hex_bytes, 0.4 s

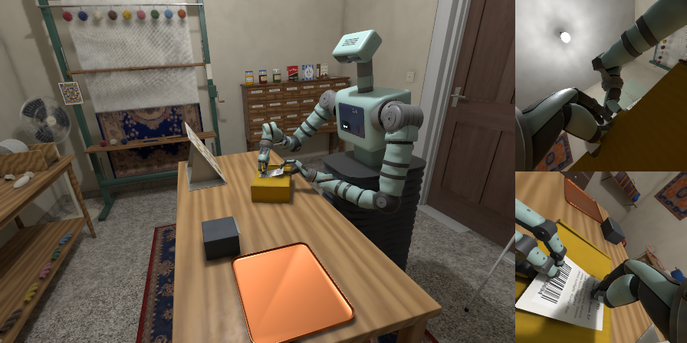R 4 484 1129, 0 100 -1, -49 -1 -87, 0, tips 11 39 103, 17 38 104, 4 40 104. L 89 469 1123, -97 21 14, 21 98 -3, 11, tips 13 -26 104, 18 -49 105, 4 -49 105. Base. Camera 576, -2 39 92, 100 6 0

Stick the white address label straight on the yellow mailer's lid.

8057FE7FD800800800FFF8008008008008008008008008007EC8256C4800800800EB18037F07FB800800800800800800800800800
